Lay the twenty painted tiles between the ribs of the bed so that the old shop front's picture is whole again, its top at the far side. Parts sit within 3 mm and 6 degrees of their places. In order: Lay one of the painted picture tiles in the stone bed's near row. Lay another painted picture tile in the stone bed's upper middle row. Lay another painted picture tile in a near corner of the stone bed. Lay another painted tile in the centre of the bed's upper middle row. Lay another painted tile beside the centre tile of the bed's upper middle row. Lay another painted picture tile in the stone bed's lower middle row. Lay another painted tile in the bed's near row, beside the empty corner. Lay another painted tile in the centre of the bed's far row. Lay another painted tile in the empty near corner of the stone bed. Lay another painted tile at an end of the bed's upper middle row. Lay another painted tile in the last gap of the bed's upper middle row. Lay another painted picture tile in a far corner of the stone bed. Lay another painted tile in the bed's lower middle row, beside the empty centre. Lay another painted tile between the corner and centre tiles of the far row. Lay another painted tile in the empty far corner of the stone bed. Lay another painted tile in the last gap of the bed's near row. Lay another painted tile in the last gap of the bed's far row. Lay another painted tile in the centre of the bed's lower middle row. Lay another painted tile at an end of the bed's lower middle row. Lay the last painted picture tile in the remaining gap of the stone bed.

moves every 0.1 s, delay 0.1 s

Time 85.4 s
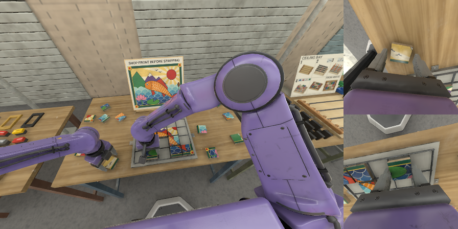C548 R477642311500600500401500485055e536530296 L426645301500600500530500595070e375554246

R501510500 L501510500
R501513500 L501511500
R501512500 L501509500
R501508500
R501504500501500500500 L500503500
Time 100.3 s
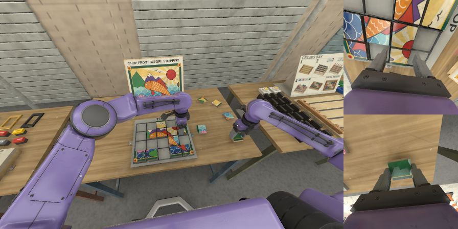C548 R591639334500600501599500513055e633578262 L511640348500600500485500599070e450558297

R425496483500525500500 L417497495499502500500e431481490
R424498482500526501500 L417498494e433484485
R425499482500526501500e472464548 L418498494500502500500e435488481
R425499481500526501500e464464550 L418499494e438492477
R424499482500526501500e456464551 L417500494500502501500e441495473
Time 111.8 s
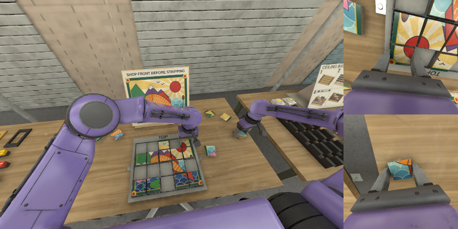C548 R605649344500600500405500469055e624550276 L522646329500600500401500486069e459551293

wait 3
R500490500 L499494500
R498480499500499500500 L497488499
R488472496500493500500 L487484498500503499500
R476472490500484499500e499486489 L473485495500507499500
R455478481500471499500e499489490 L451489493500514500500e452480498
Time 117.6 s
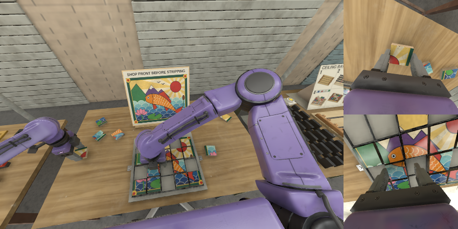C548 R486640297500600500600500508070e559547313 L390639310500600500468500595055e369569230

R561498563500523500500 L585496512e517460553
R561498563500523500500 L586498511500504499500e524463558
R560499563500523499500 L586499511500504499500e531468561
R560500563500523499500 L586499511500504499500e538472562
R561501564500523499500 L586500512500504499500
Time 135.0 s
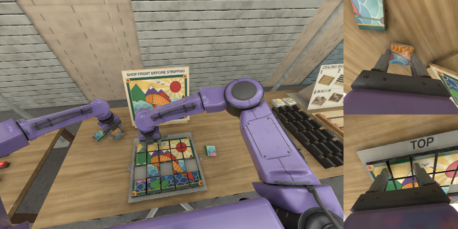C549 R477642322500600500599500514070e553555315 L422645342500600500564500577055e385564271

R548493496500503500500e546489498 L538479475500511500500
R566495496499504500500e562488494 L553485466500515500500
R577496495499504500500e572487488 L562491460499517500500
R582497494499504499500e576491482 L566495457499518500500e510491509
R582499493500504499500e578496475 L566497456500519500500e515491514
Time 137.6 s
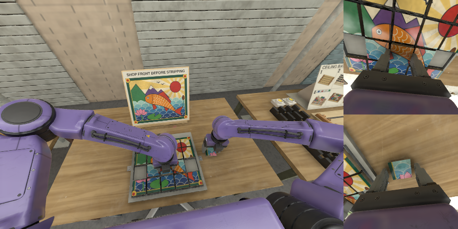C548 R555648317500600500600500500070e625564282 L496644294500600500599500514055e419556293

hold
hold
R500501499500500500476 L500501500500500500515
hold
hold
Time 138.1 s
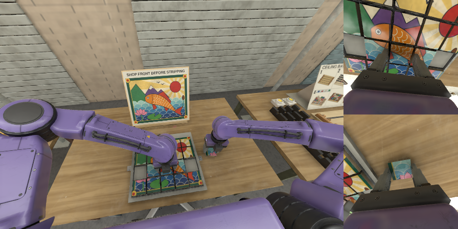C548 R555648317500600500600500500055e625564282 L496644294500600500599500514070e419556293

R500501500
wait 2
R500491500 L500494500
R498480500 L498488501
R490474497 L489487505500497500500
R478475493500499500500 L476491510500494500500e474495488
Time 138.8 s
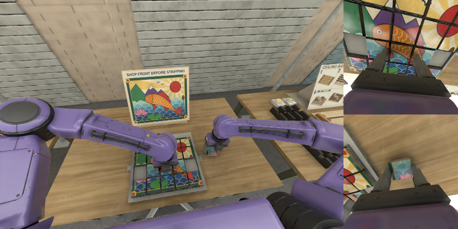C548 R555645317500600500600500500055e625564281 L496642294500600500599500514070e419555293

R460481488500498500500 L455494520500489500500e456498479
R444486485500498500500 L437496528500485500500e443501470
R434491481499497500500 L426497534500482500500e438502462
R430495479499497500500 L422498535500481500500e442504458
R430497478500496501500e435476543 L422498534500481500500e448506455
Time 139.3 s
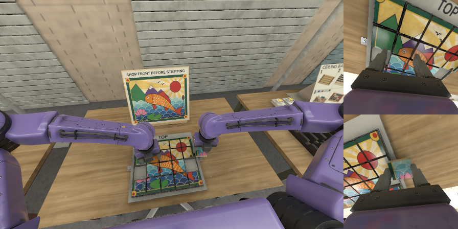C548 R536637312501600500600499502055e614553292 L474639304500600501595499532070e402554284

R431499478500497501500e432482537 L422499534500481501500e456508457
R431500477500497502500e430487531 L422500535500481501500
R430501478500497501500e428490525 L421501536500481501500
R429501478500496501500e427493519 L421502536500481500500
R429502478e427498513 L421502535500481500500
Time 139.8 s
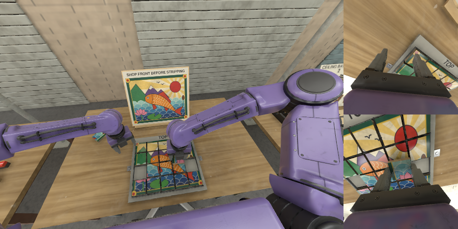C548 R507636303501600500600499507055e585545308 L442638318501600500582499557070e383558266

R430503479500497501500 L421503535500481501500
R431504479500497501500 L422504535500481501500
R431505479500496501500 L423507536500481501500
R434506480e438511495 L426509534500482501500
R446506484500497501500e451512494 L439513528501485501500
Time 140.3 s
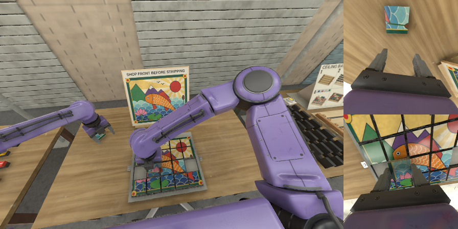C548 R478637294501600500599499512055e554545311 L409639333501600500564500577070e377562259

R461506489 L456515520501490501500
R479507494 L477516512501494501500
R491509498 L491513506
hold
R500505500
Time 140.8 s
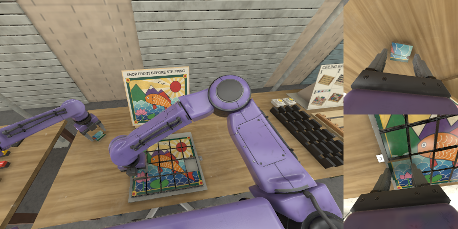C548 R466640290501600500599499514055e539549309 L395645339500600500554500584070e378565261

L500502500
hold
hold
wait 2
R500504500 L500505500
R500508500 L500508500
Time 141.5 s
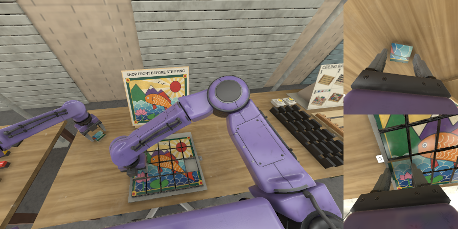C548 R466641290500600500599500514055e538550309 L395646339500600500554500584070e378565261

R500510500 L500510500
R500509501 L500508500
R500506500499500501500
hold
L501501500
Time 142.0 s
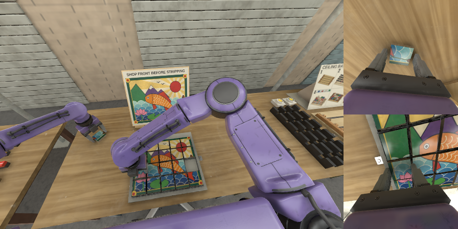C548 R466644290500600500599500514055e538551309 L395648339500600500554500584070e378566262

R501501500500500500500
hold
R500501500500500500515 L500501500500499500476
hold
hold
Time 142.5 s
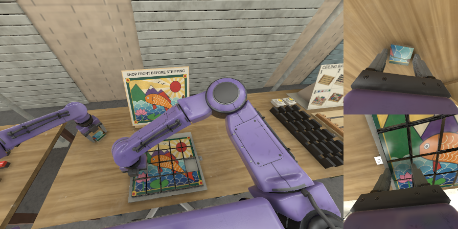C548 R466644290500600499599500514067e538552310 L395648339500600500553500585056e378566262

hold
hold
hold
R500495500 L500490500e498500497
R502488501 L502480500
R512486505 L512473496500499500500
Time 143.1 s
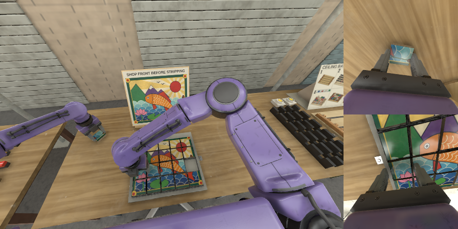C548 R465643290500600499599500514070e538552309 L395647339500600500553500585055e378566262

R527489510500501500500 L526473492500497500500
R549492518501503500500e549488508 L547480485499493500500
R567493526500504500500e568488508 L565487480499490500500
R579493531500504500500e581489503 L577493476499489500500
R584493532500504499500e588492496 L581496474499488500500
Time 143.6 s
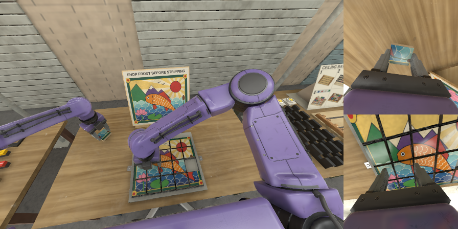C548 R482638296499600500599501511070e552547312 L411638335500600501546500589055e379561260

R585494531500504499500e591498488 L581497473500488500500
R584494531500505499500 L581498473500488499500
R584495532500505499500 L581499474500488499500
R584495532500505499500e586512462 L581500474499488499500e534480532
R585496532500504499500e581519455 L581500474499487499500e541481534
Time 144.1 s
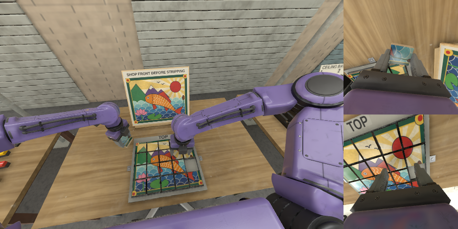C548 R517635310499600500600501504070e590546307 L444636324500600501529500596055e386554268

R585497532500504499500e574526449 L582501474500487499500e547482535
R585499532500504499500e565530446 L582501473500487499500e554482534
R584499532500504499500e555534445 L582502473500488499500e560483532
R584500533500505499500e544536447 L581502473500488499500e565484528
R584500533500505499500e534537451 L581503474500488499500e569488524
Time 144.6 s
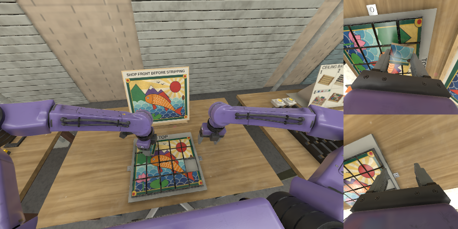C548 R551634324499600500600501499070e621558286 L478637313500600500511500599055e406546283

R584500533500505498500 L582503474500488499500e573490519
R581501531500504498500 L582504474499488499500e575494514
R566501524 L582505474500488499500e576498509
R548501517500502499500 L578505475500488499500e572502503
R527501510 L563506479500490499500e558504500
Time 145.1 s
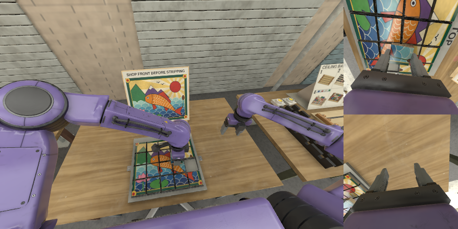C548 R583633336499600500600501493070e632571269 L511638303499600500494500600055e436542291

R513501505 L546506485500493499500
L525508492
L512509497
L503508500
hold
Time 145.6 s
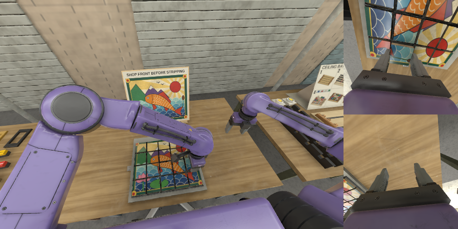C548 R588633338500600500600500492070e633573267 L527641298500600500486500599055e454544291

hold
hold
L500504500
L500507500
L500509500
L500508500
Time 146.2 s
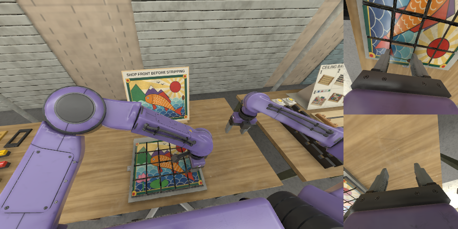C548 R588633338500600500600500492070e633573267 L527642298500600500486500599055e455545292

hold
L499503500500500500515
hold
hold
hold
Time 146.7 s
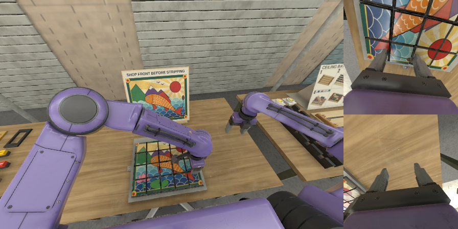C548 R588633338500600500600500492070e632573267 L527644298500600500486500599070e455546292

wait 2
L500494500
L498488500
L488485500
L473487501e470488498
L451487501e450484496
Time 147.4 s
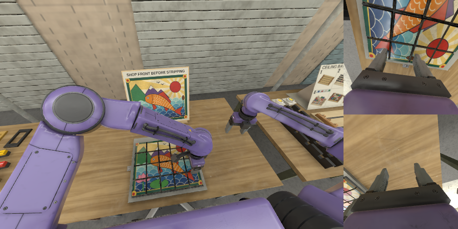C548 R588634338500600500600500492070e632573267 L526641298500600500486500599070e454544291

L431485503e433482492
L418484503e422480484
L414485502e417484477
L413486501e417489469
L414487502e417495461
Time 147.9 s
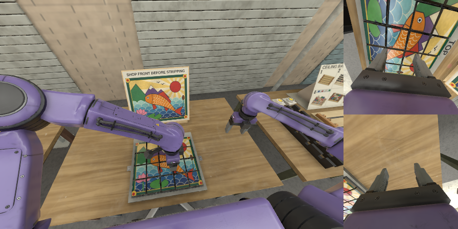C548 R588633338500600500600500492070e633573267 L499634299501600501486499599070e428537287

L413488502e419501453
L413489502e422508446
L413490502e426515439
L413491502e434522434
L414493502e441530431
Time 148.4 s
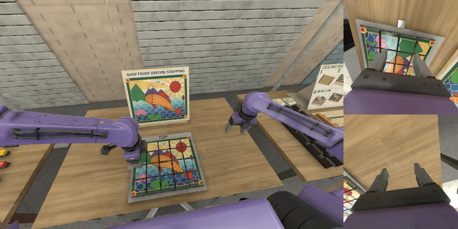C548 R588633338500600500600500492070e633573267 L463628300501600500486500599070e394539268

L418494502
L433496501
L452498500
L473500500
hold
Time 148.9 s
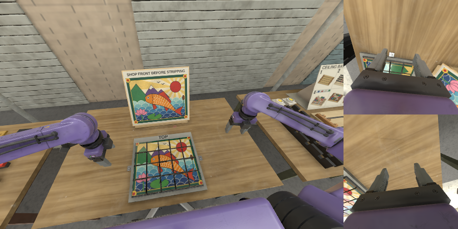C548 R588633338500600500600500492070e633573267 L433625301501600500486500599070e375552243

hold
hold
hold
L499501500
hold
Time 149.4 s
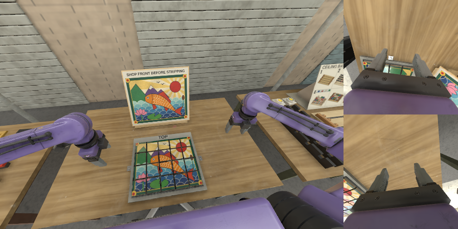C548 R588633338500600500600500492070e633573267 L429625301500600500486500599070e373553240

hold
L499501501
hold
hold
hold
hold
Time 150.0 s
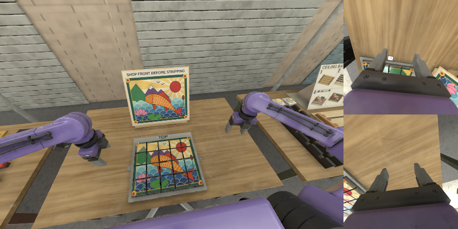C548 R588633338500600500600500492070e633573267 L429625301500600500486500599070e373553240

hold
hold
hold
hold
hold
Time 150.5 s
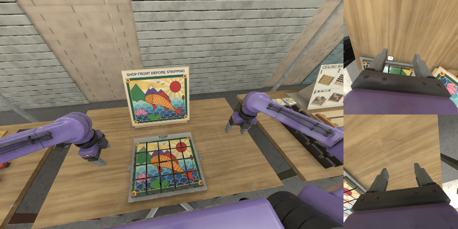C548 R588633338500600500600500492070e633573267 L429625301500600500486500599070e373553240

done
